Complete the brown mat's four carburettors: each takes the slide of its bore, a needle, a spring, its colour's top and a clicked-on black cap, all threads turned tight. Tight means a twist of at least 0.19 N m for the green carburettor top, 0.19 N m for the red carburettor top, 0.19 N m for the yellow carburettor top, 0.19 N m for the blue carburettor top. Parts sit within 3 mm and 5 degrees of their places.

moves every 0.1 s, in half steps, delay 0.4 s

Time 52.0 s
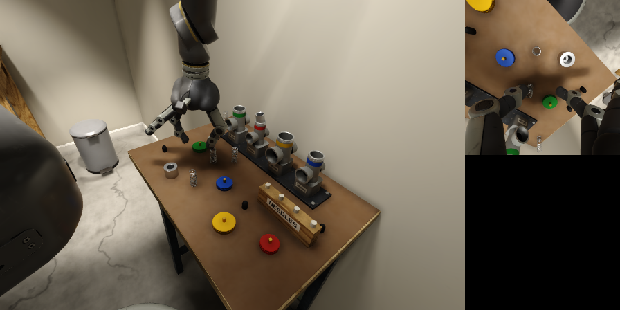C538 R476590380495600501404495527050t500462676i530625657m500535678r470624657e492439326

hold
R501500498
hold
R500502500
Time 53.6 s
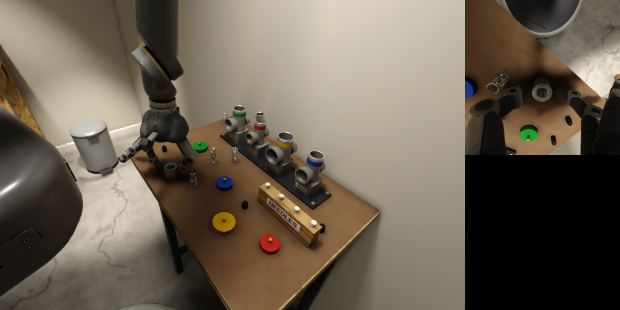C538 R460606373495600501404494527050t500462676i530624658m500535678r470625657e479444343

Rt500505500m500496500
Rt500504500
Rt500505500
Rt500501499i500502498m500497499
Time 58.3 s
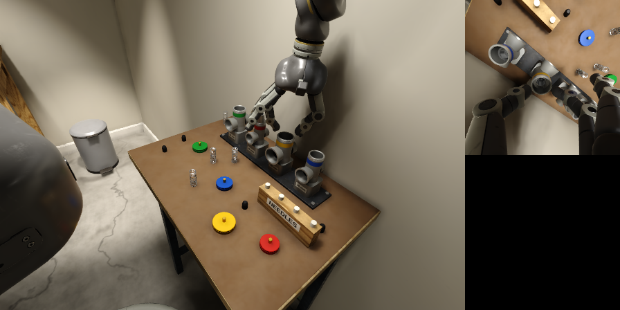C538 R539575381496600503404495527039t500467676i530595676m500529678r470597676e510446307

Rt500499500i500509493m500501500r500510492
Rt500491503i500505496m500508502
Rt500473506i500503498m500526505r500505496
Rt500456503m500542503r500503497
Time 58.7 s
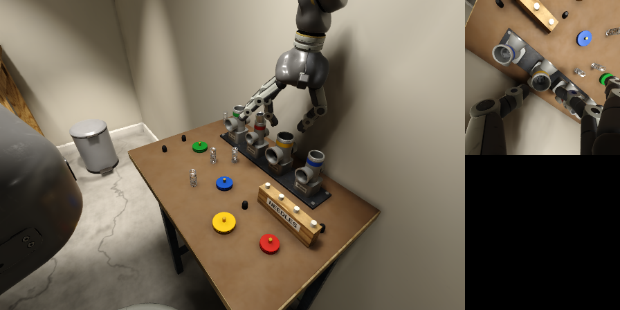C538 R539573380496600503404495527048t500463676i530617663m500535678r470614665e509444306

Rt500453498i500501499m500542499r500502498
Rt500466495m500533495
hold
Rt500491496
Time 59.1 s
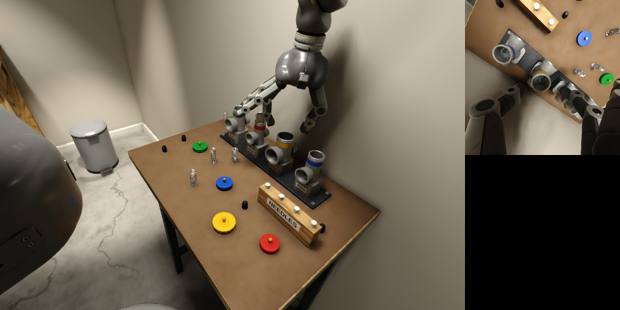C538 R539573380496600502404495527092t500442681i530624657m500558683r470623658e509445306

Rt500496498
R501500498t500501499m500497500
R500500490t500510500m500488500
R499498482t500511500
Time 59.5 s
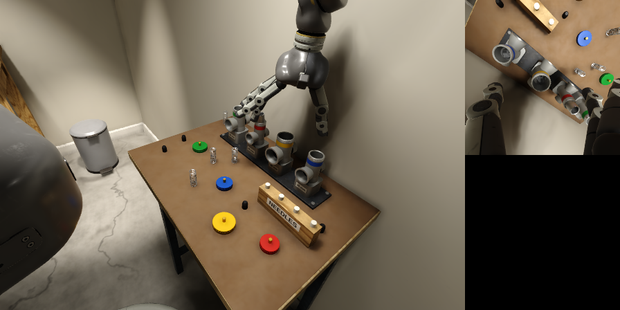C538 R539573380496600502404495527152t500411677i530623658m500589679r470624657e509445306

R500496477t500510499m500490499
R499498474498500499500t500508499m500490499
R498506466t500507499m500489499
R500512457t500506500m500488500
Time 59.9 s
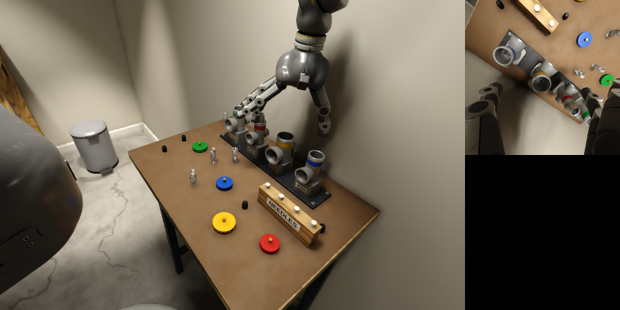C538 R539573379496600502404495527144t500415677i530623658m500582679r470624657e509444306

R499514452t500507500m500488500
R497514450t500507500m500487500
R499516449498500499500t500508500m500488500e502494471
R499520449t500508499m500488500
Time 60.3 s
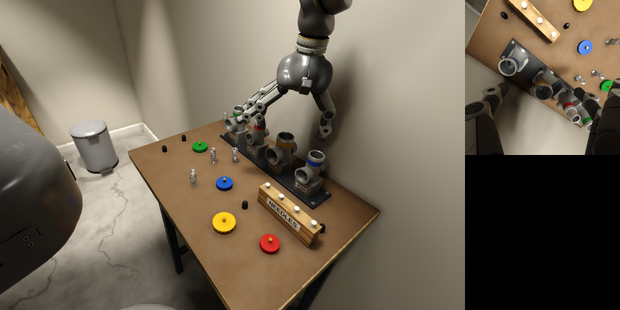C538 R539573372497600502404496527121t500425676i530623658m500569678r470624657e508442302

R499520449498500499500t500509499m500488496
R499520449t500509500m500488492
R499520449t500510500m500487486
R500522447500500497500t500510500m500488486
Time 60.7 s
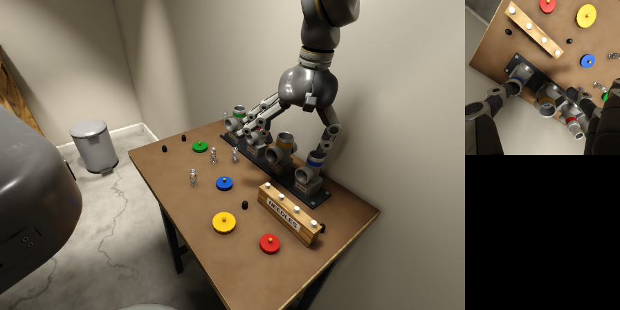C538 R539577361497600501404497527099t500432676i530623658m500555678r470624657e508440296

R499522449t500510500m500489490
R497524450498500499500t500510497m500490495
R497526455t500512490m500491498
R499528459t500512486m500494499
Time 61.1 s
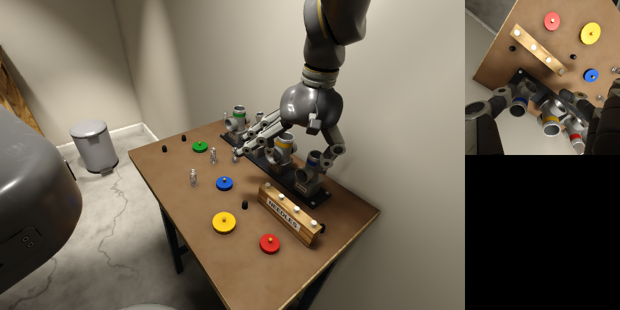C538 R539581350498600501404498527073t500442676i530623658m500538667r470624657e508439291

R499528459498500499500t500512485m500495500
R499528464t500511489m500496500
R498524476t500509494
R500522487t500507498
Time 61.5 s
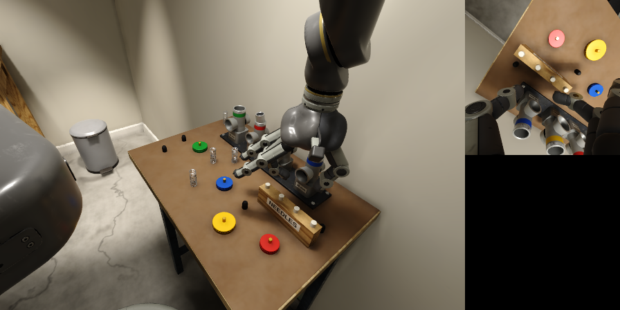C538 R538587339499600501404499527047t500455671i530623658m500526660r470624657e509439288

R502520491t500505501
R500518493t500507501
R498510496t500503500i500501499m500498499r500500501
R498504499t500503500m500500501r500501500
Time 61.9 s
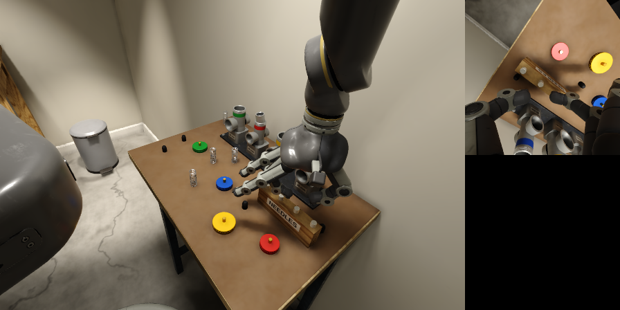C538 R538593333500600500404500527030t500468657i530623658m500522660r470624657e510441286

Rt500500499m500498500r500499501
Rt500502499i500499500m500495498r500497502
R500496503t500497500i500503497m500506500r500500499
R496482515t500493501i500504496m500511501
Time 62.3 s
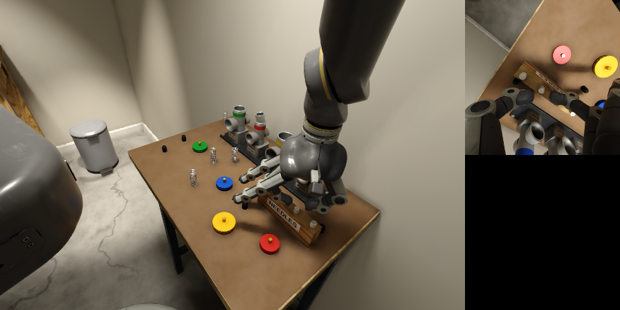C538 R538596332500600500404500527024t500474657i530623659m500521659r470625657e512443287

R492466534i500505496m500512501
R486458565500498500500i500505496r500501499
R481456594r500500501
R477458610500498500500r500500501
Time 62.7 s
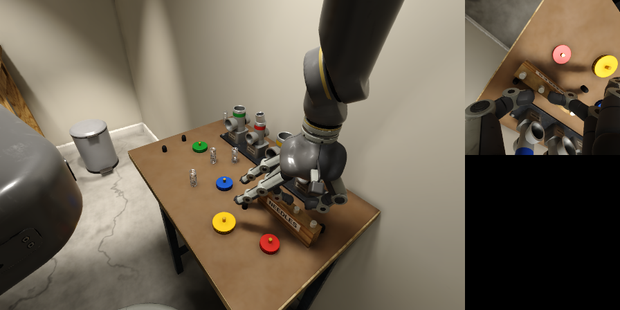C538 R538594333500600500404500527028t500473657i530621661m500524660r470623658e511442287

R477460613500496500500r500501500
R476460615500496500500
R476462615500496500500
R476464615500496500500r500499500
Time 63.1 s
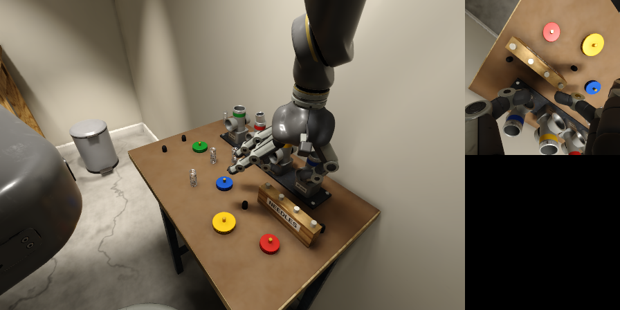C538 R535586348500600500403500526039t500468658i530624658m500531660r470625657e508439292

R477464613500496500500e493520555
R478470611r500501499
R479484604500498500500r500503497
R484504578r500503497
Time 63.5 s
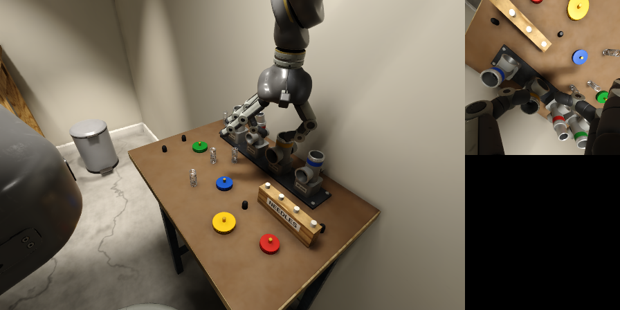C538 R529578373500600500403500523040t500467658i530623658m500531660r470625657e505439305

R491522546501498498500r500504496
R498528516503498500500r500503497
R500524503r500503497
R500518500r500503497
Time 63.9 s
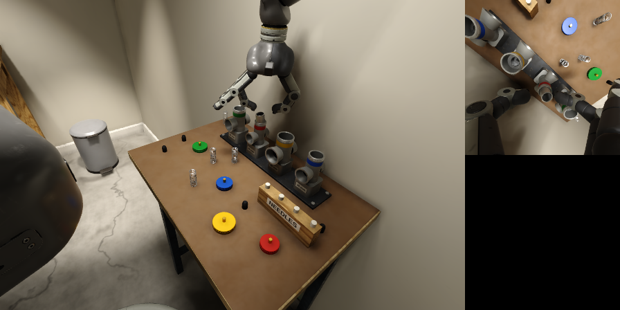C538 R524572397500600499402500521040t500467658i530623658m500531660r470622660e503445318

R500512500
Rr500503497
hold
Rr500503497
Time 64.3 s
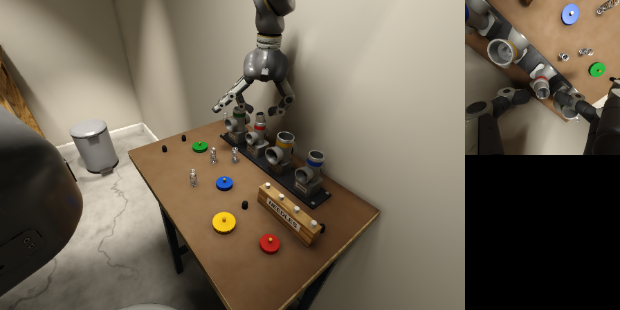C538 R523578401500600500402500520040t500467658i530623658m500531660r470620661e504450324

Rr500506494
Rt500505500i500501499m500496500
Rt500512500m500488500
R503500500t500512500
Rt500499500m500499500
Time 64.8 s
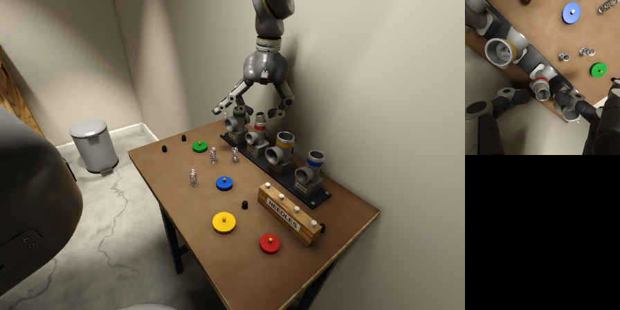C538 R523579401500600500402500520040t500467658i530623658m500531660r470618663e505450324

Rt500500499i500500499m500498499r500504497
Rt500500499i500502498m500496500r500506495
Rt500503500m500495500
R500502500t500504500
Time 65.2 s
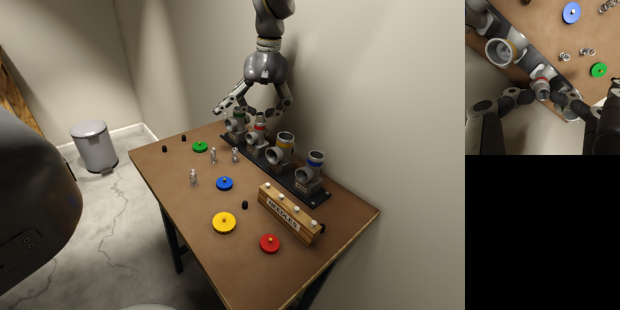C538 R524579401500600500402500520021t500477658i530623659m500521660r470619662e505450324

R500506500t500501500m500499500
R500508500t500502499i500502498m500497499r500499500
R500508500t500502500i500503497m500499500r500500499
R500508500t500501499m500498499r500500499
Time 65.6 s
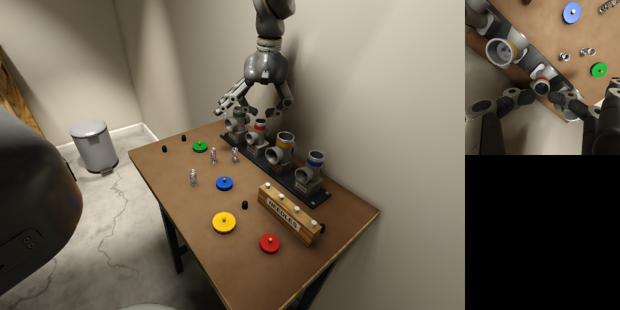C538 R524579401500600500402500520018t500477658i530621660m500518660r470624658e505451324

R500506500t500503499i500501499m500496498r500496504
Rt500501500i500504496m500499500r500501500
Rt500502499i500502498m500497499r500497503
Rt500501501i500505496m500503502r500502498
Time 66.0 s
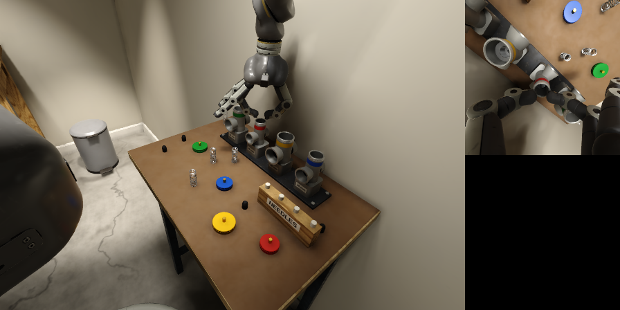C538 R524581401500600500402500520015t500478658i530621661m500517659r470623658e505451324

Ri500503497
R500498497t500496501i500505496m500507502
R502484481i500505496m500505500
R505474461m500504500
R508486426
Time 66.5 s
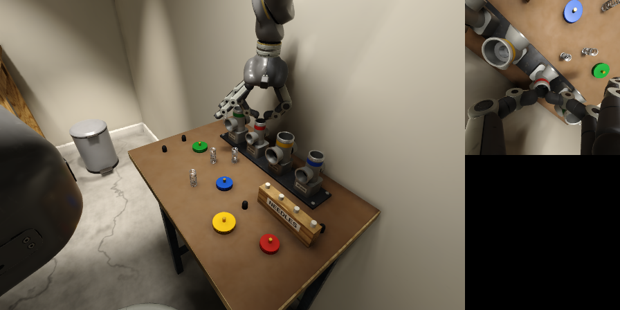C538 R524581401500600500402500520011t500480657i530619662m500515659r470622660e505452324

R513508397i500501499
R517526382
R516534379
R513538380
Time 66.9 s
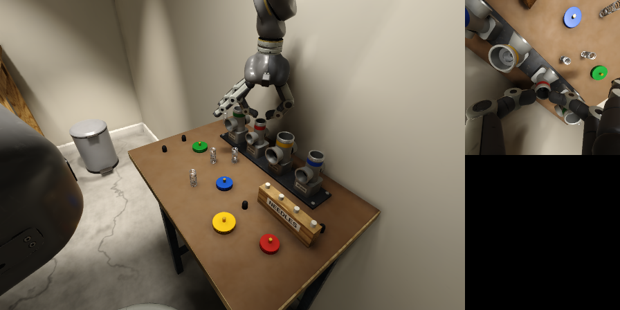C538 R524578397500600500402500520020t500477658i530624658m500521660r470624657e505448321

R512538381e513492440
R513540384e515498444
R513540394e512500454
R509536422e512506471
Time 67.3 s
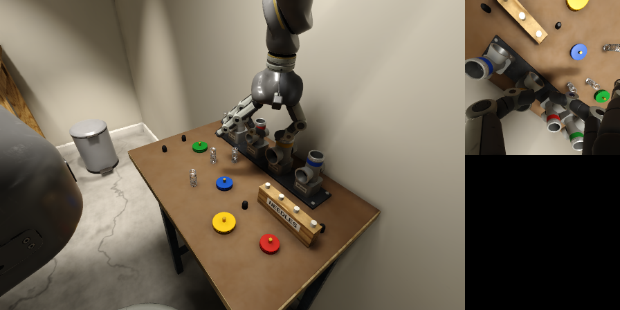C538 R528583372500600500402500520022t500476658i530625657m500521660r470625657e506442307

R506530452e511510486
R503518480e505508496
R499506494e502504501
Re500500503
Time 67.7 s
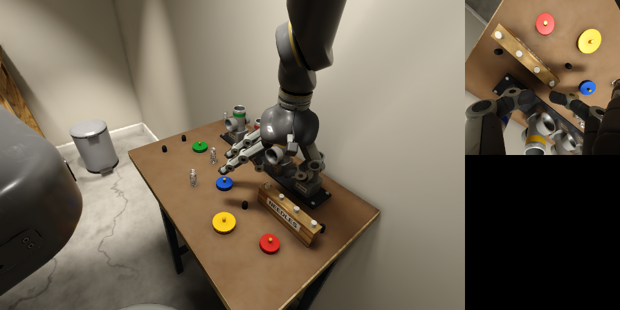C538 R531592347500600501402500520022t500476658i530625657m500521660r470625657e509441295

hold
R500502500
R500512500
R500520500
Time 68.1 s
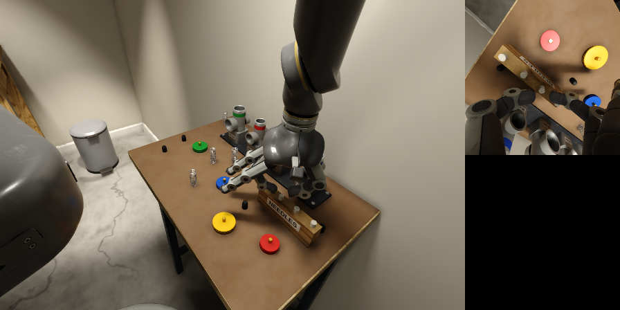C538 R531596341500600500402500520022t500476658i530625657m500521660r470624657e511442293

R502516501
hold
hold
hold
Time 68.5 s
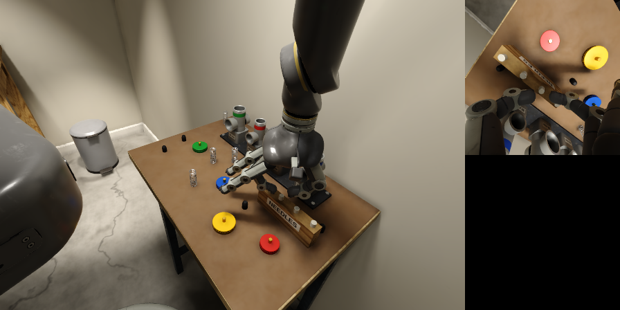C538 R531597341500600500402500520022t500476658i530625657m500521660r470624657e511443294

Rt500506500m500495500
hold
Rm500495500
Rt500504500m500495500
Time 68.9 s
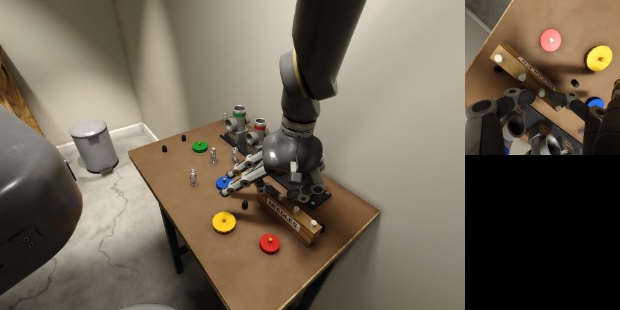C538 R531599341500600500402500520022t500476658i530625657m500521660r470624657e512444295

Rt500503500m500495500
Rt500503500m500495500
Rt500504500m500495500
Rt500504500m500495500
